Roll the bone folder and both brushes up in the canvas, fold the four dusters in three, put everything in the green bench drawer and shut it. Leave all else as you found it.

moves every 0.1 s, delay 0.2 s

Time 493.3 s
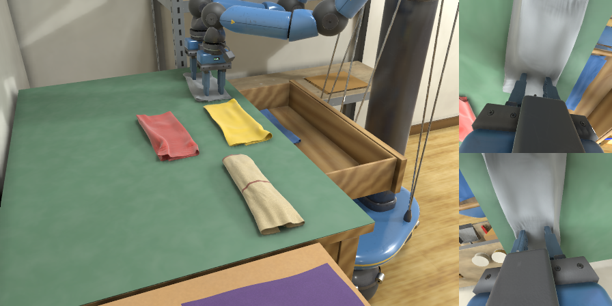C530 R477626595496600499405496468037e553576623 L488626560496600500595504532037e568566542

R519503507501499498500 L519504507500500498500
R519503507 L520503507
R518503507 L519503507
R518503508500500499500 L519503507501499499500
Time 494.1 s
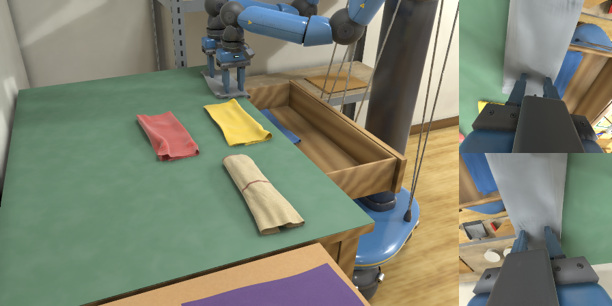C530 R491626600500600500405500468037e565580627 L503626565500600501594500533037e579572542

L500503500500500499509
R501502500 L501503500500500499490
hold
L501503500500500499504
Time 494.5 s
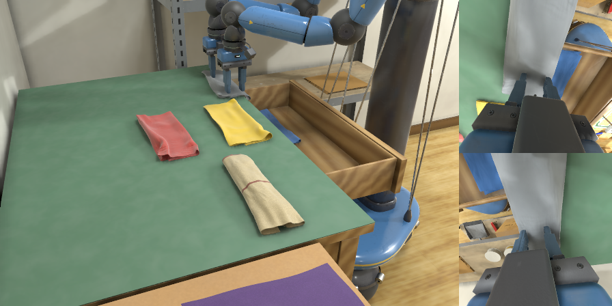C530 R491626601500600500405500467036e566580627 L504627566500600501594500533038e580573542

L500503500
L500503500500500500504
hold
hold
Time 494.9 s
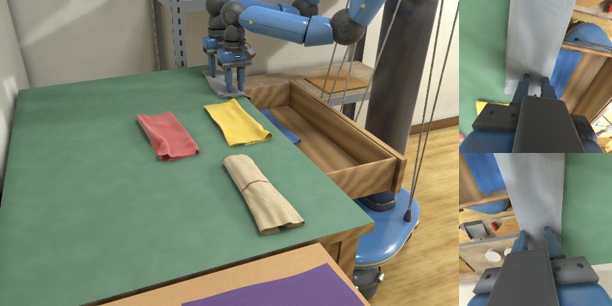C530 R492626601500600500405501468037e566580627 L504627566500600500594500533034e580572542

hold
hold
hold
hold
R501502500 L502503501
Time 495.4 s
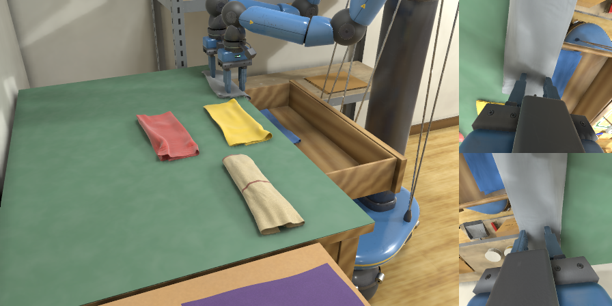C530 R492626601500600500405501468037e566580627 L504627566500600500594500533038e580573542

R502502501500500500508 L505503502500500499507
R504500501499500502500 L506501502500500500500
R506498502499499503515 L506498501499501502514
R507496502498499504500 L506496501498501504500
R508495502498500505509 L505495501498500505520
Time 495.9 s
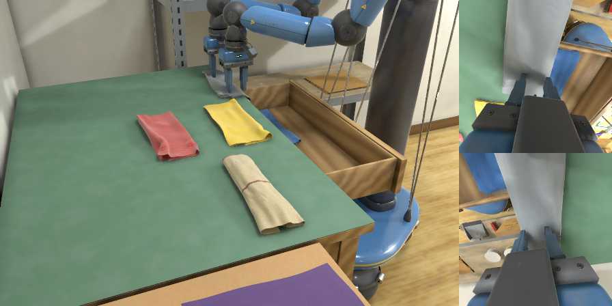C530 R492626601499600500405499468040e567580628 L505627566499600500594501533038e582573542

R507498502497500509500 L505498502497500508500
R506501502496500512509 L505501503496500512509
R505502502495500514500 L505502503495500514500
R504502502495500514500 L504502502495500514500
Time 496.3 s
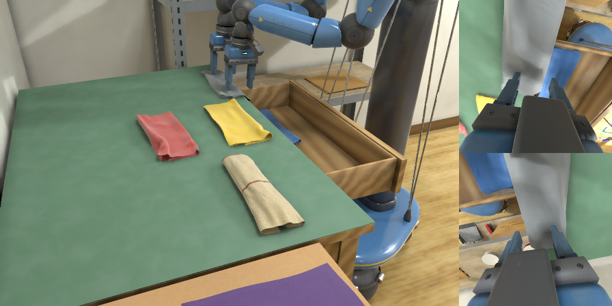C530 R495625602490599496406489467061e575581631 L507625567491600497594510532061e588576541

R503503502495500514500 L503503501495500514500
R501504501495500514504 L501504501495500514504
R500505500495500514500 L500505501496500513500
R500505500495500514500 L500506500496500513500
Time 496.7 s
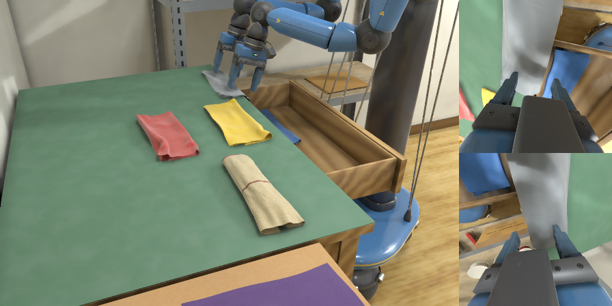C530 R497626603469595489411468469070e590580636 L509626568470595490590532531070e599579539

R500505500495500513500 L500506499495500514500
R499505499495500513504 L499505499495500514504
R498505499495500514500 L498505499495500513500
R497505499495500513500 L496505499495500513500
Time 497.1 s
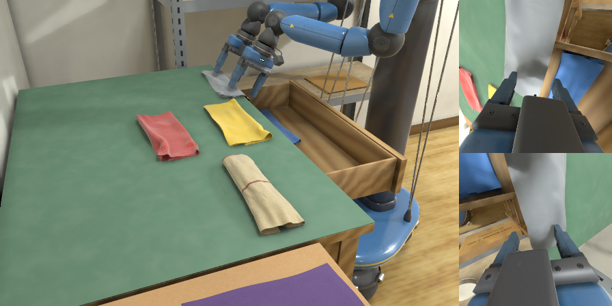C530 R497628603451585483419448472074e601578640 L509628568451586483581552528074e607580537

R495504498495500513500 L495504498495500513500
R493503498495500513500 L494503498496500512500
R493503498497500510500 L493503497497500509500
R492503497498500506503 L493503497498500506503
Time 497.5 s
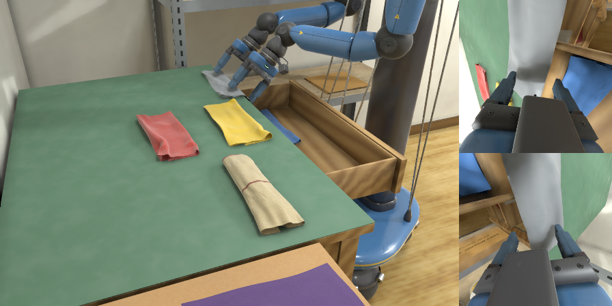C530 R495630602435572477432431476078e608575643 L508630567435573478569569523078e611581535

R490502495498500504500 L490503496498500505500
R489502496498500504500 L489502496499500504500
R493501497 L493501497
R498500499 L498500499500500501500
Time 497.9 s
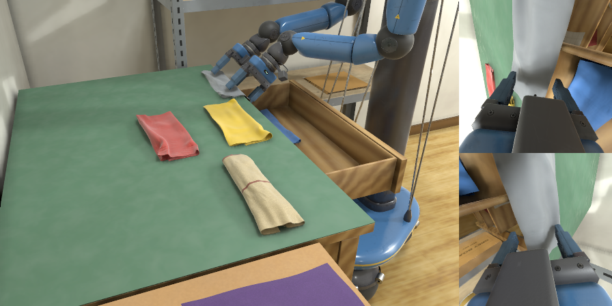C530 R492632601427564474440423479080e608576643 L504632566427564475561577521078e611581535

hold
L501500500
hold
hold
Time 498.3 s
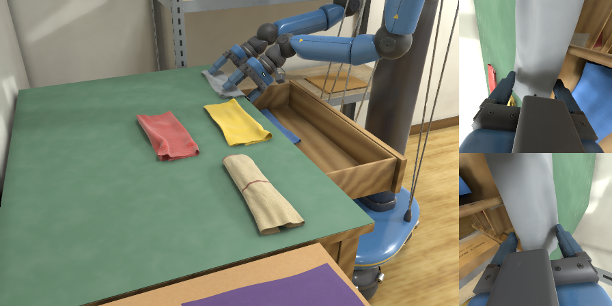C530 R490632600426562474442421480081e606576642 L502632565426562475559578521081e610580535

R497499499 L497499499499500500500
R495499499500501501494 L495497498499500501494
R498498500 L498496499
R503496501500500500487 L502496501500500500487
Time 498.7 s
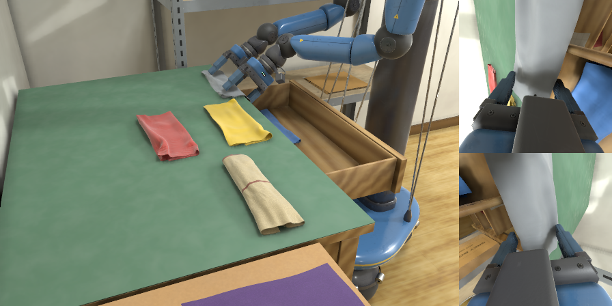C530 R490632600426562474442421480081e606576642 L502632565426562475559578520081e610580535

R506495502 L506495502
R507495503500500500488 L507495502500500500488
R507495502 L507495502
R506495502500500500489 L506495503500500500489
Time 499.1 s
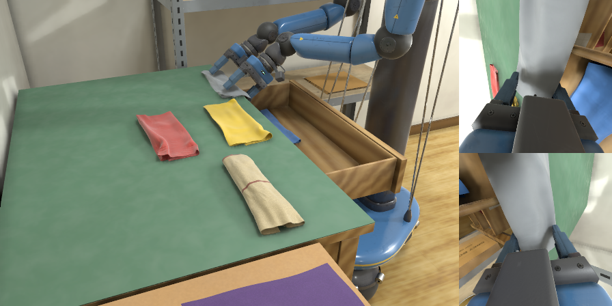C530 R490630600425561474442421480068e607576643 L502630565426562474559579520068e611581535

R505494502 L505495502
R504494502500500500488 L505494502500500500488
R504495502 L504494502
R504494501500500500488 L503494501500500500488
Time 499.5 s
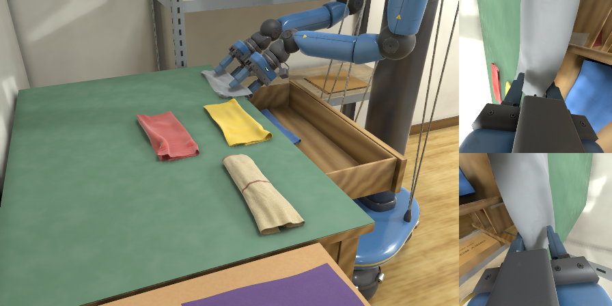C530 R493628601425561474442421480046e610575644 L505628566426562474558579520046e612581534

R503494501 L503495501
R503496501500500500489 L503497501500500500489
L503498501
R502500501500500500494 L502499501500500500494
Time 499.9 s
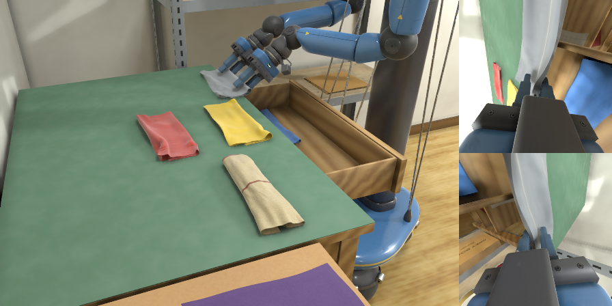C530 R494626602425561474442421480022e612574644 L507626567426562474559579520022e613581533

R502501501500500500494 L502500500500500500494
R502501500 L502501500
hold
R501500500
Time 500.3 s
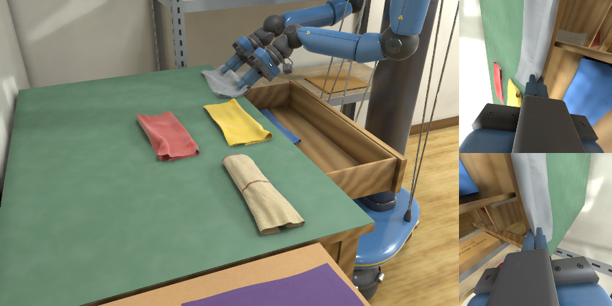C530 R495625602425561474442421480006e613573645 L507625567426562475559579520004e614581533

hold
hold
hold
R500490500501500499500 L500491501500500499500
R500481501501500497500 L500481501501500497500
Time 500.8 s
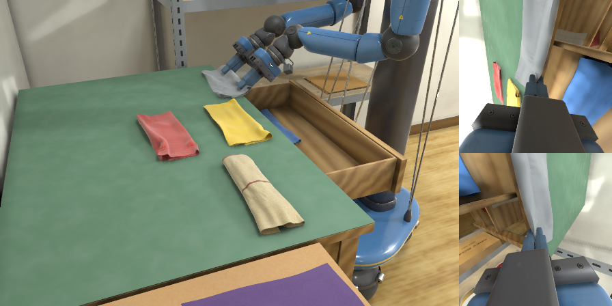C530 R496626602425561474442421480006e613573645 L508626567426562475559579520004e614581533

R501477501501500496500 L501477500502499496500
R501476500502500495500 L501477500502499496500
R501477500502500495500 L501477501501500495500
R502479500502500495500 L502478500501500495500
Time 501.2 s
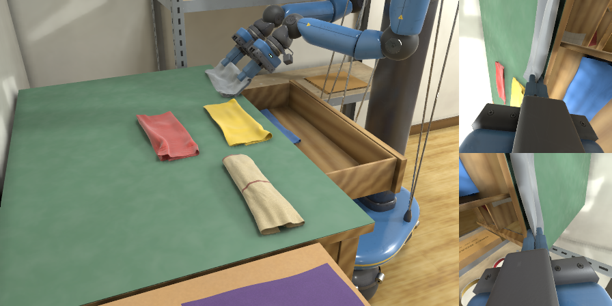C530 R496618602428565475438424479006e613573645 L508618567429566475562576522004e614581533

R505484496501500496500 L505483496501500496500
R509488491501500497500 L509489491501500497500
R515492483501500498500 L515493484501500498500
R519495477 L519495478
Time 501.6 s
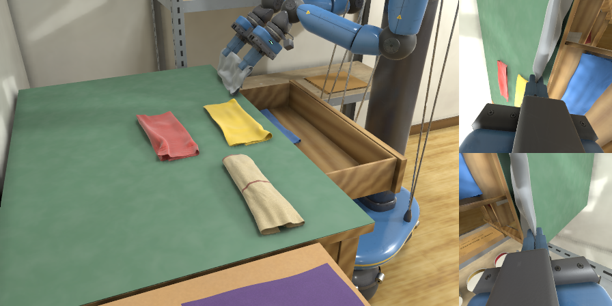C530 R498610601433570477433429477006e611574645 L510609566433571477567571523004e613581534

R518498474 L518498475
R516501474 L515500474
R514503473 L514502473
R513504472 L514504472
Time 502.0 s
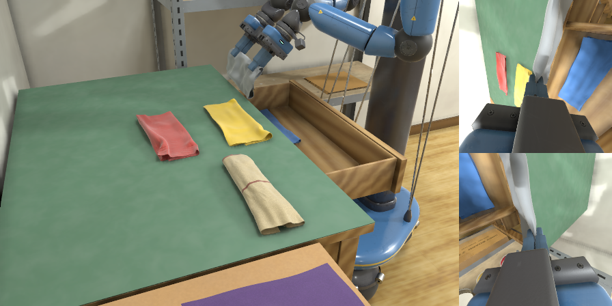C530 R505608591434571478433430477006e607574653 L517608556434571477568570523004e621581528

R512505473 L512505473
R511506476 L511506476
R509510479 L509510479
R507515482 L507515481
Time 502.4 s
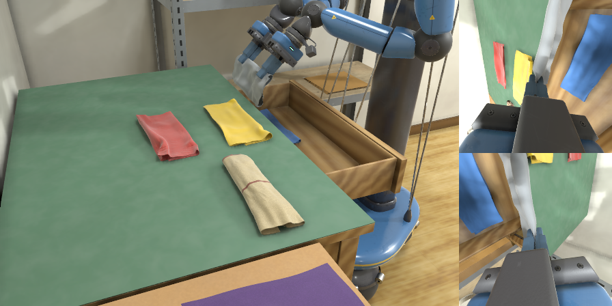C530 R510610581434571478432430477006e598575656 L522609546434572477568570523004e631579523

R505520484 L506521484
R505523486 L505523486
R503515492 L503514492
R501505497
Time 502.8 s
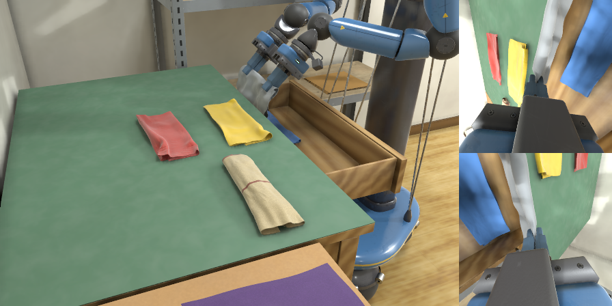C530 R513617572434571478433430477006e592577655 L526617537434572477568570523004e639578522

L500500500
hold
R500499501500500499500
hold
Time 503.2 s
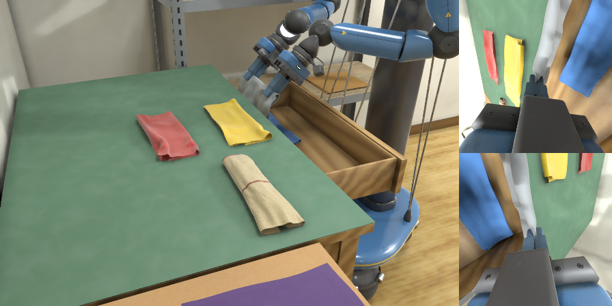C530 R514620570434571477433430477006e591577654 L526620535434571477568570523004e640577523

hold
hold
hold
R501508500 L501508500500500499500
R502516500 L502516500
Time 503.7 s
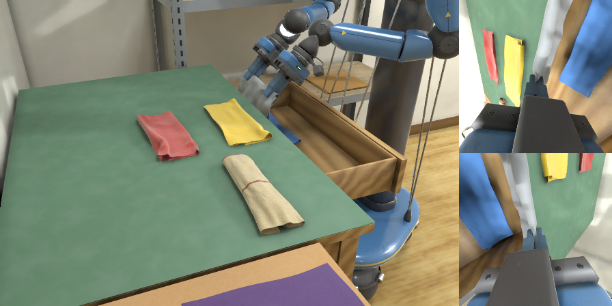C530 R514620570434572478432431477006e591577654 L526620535434571477568570523004e640577523

R502518500 L501519500
R501518500500499499500 L500519500
R499518499 L498518499
R497518499 L498518499
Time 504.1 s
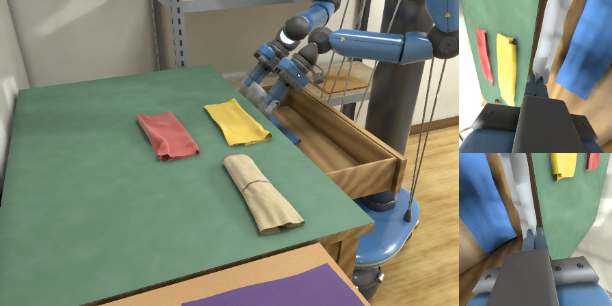C530 R514626570434572477432431476006e591577654 L526626535435572477568569523004e640577523

R500517500 L500517500501500499500
R504515502500500499500 L504516501501500498500
R509514504501500498500 L510514503501500498500
R514514505501500497500 L514514506501500497500
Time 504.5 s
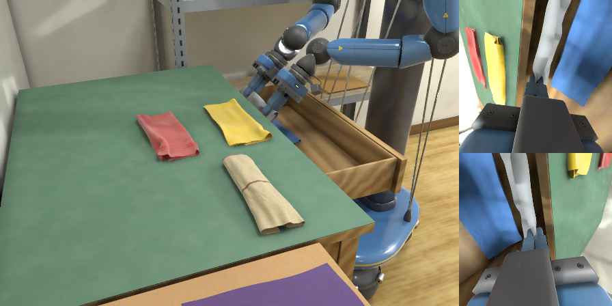C530 R514634570435573477431431476006e590578652 L526634535435573477569569524004e639578523

R516513506502500495500 L515514506502500495500
R515514506503500493500 L515514505502500493500
R515514506503500492500 L515513506503500492500
R515514505503500492500 L515513506503500492500
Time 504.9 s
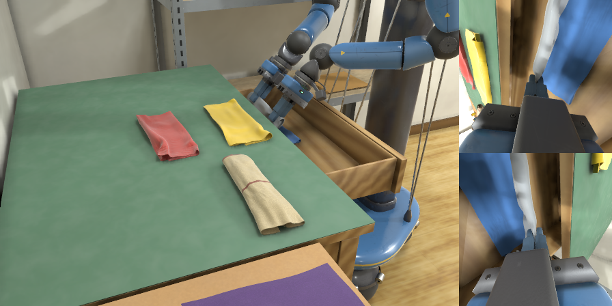C530 R520640572440577479427436475006e590577654 L532640537440577479573564525004e640577522

R515514506503500492500 L515514506503500492500
R515513506502500492500 L515514506503500493500
R515513506502500492500 L514513505503500493500
R513512505503500493500 L514512505502500493500
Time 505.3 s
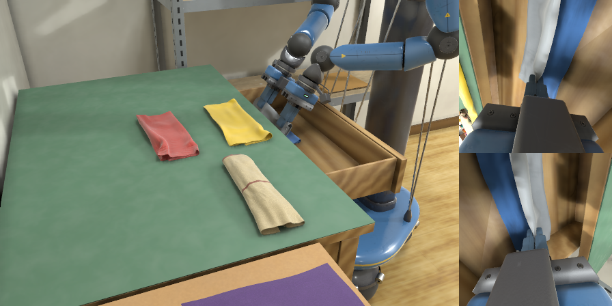C530 R526646575449584482420446472006e590577655 L538647540449584482580554528004e640577522

R508507503502500496500 L508507503501500495500
R503503501 L503502501501500498500
hold
L500500500
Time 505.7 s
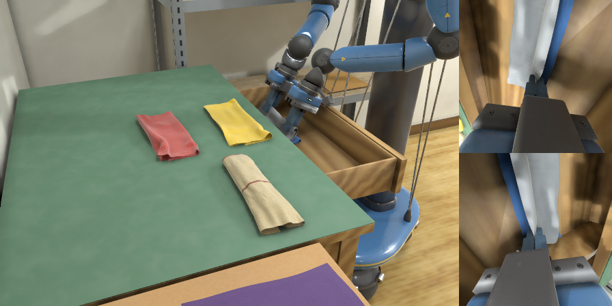C530 R531651576456588485416453471006e590577655 L543651541456589484584546529004e640577521

hold
hold
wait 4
R500500499 L502500501500500501500
R500500499500500500505 L504500502500500501507
